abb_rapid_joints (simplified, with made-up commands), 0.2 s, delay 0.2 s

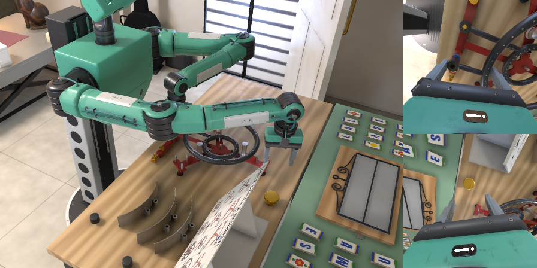R joints 97 4 -89 38 92 -97 99, 788 -65 204, 1 -2 -100, -90 -43 0, 72. L joints 95 20 -95 131 -88 86 30, 351 22 109, 1 2 -100, 98 18 1, 102. Torso joints 559. Base. Camera 968 -973 1006, -36 70 -62, 88 48 3
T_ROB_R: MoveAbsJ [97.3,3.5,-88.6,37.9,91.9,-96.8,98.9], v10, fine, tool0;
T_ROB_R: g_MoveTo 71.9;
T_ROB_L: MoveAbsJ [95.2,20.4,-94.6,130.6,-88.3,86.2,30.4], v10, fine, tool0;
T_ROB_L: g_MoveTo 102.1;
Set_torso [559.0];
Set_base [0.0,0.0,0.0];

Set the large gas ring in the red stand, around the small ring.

T_ROB_R: MoveAbsJ [97.3,3.6,-88.6,38.0,91.9,-96.8,98.9], v10, fine, tool0;
T_ROB_L: MoveAbsJ [94.9,19.8,-95.7,131.2,-90.8,86.3,31.7], v30, fine, tool0;
T_ROB_L: g_MoveTo 92.2;
Set_base [-0.1,0.1,0.0];
